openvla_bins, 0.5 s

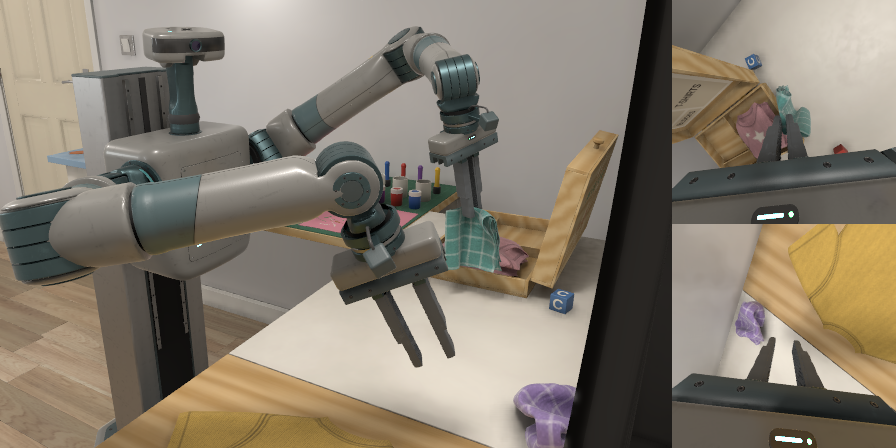R 122 161 750, 42 81 40, -90 34 26, 32. L 264 -29 1140, 22 87 43, -81 41 -41, 10. Base. Camera 549, -1 -94 -33

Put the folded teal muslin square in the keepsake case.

128 128 128 128 128 128 64 166 107 170 129 170 132 10 128 128 128
